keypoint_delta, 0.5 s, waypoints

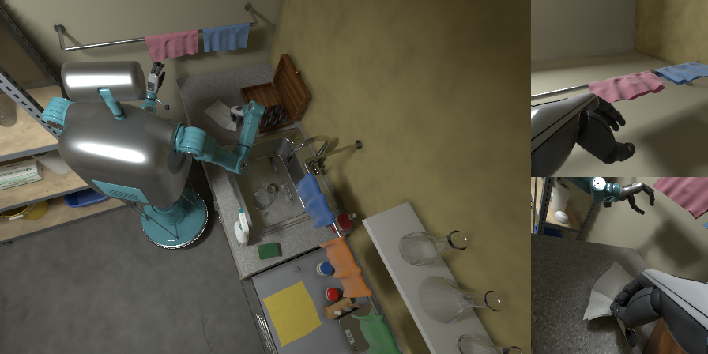R 18 1221 867, 0 100 0, -75 0 66, 0, tips 13 49 120, 21 52 124, 4 57 126. L -374 1077 1042, 25 10 96, 0 99 -10, 34, tips 15 -23 124, 21 -71 125, 4 -72 125. Base. Camera 1278, 14 91 40, 99 -15 0

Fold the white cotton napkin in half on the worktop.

R474476524513499487513502487t505519490i499484492m501487494 L500500500500496500500505500t500500500i500500500m500500500 B500500500
